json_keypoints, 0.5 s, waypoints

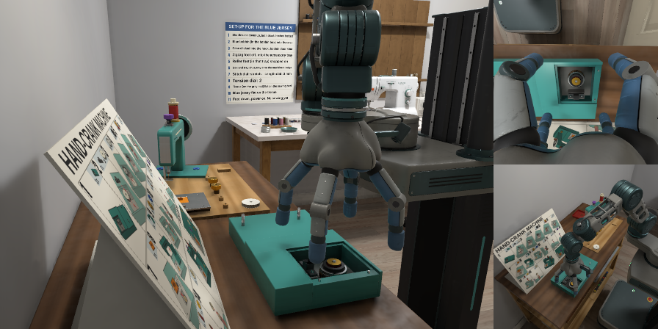R 394 354 94, 0 0 -100, 70 71 0, 147, tips 0 -82 158, 83 0 158, 0 83 158, -84 0 158. Base. Camera 657 812 324, -26 -93 -26, -96 27 0
{"arm": {"points": [393.9, 354.7, 213.6, 335.4, 295.1, 93.7, 452.2, 413.8, 93.4], "thumb": [0.0, -82.4, 157.7], "index": [82.6, 0.0, 157.6], "middle": [0.0, 83.2, 157.9], "ring": [-83.7, 0.0, 157.9]}, "base": [0.0, 0.0, 0.000]}

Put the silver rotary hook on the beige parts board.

{"arm": {"points": [393.9, 354.8, 207.4, 348.7, 308.8, 87.5, 438.9, 400.4, 87.3], "thumb": [0.0, -61.4, 157.7], "index": [60.6, 0.0, 157.6], "middle": [0.0, 63.0, 157.9], "ring": [-63.6, 0.0, 157.9]}}
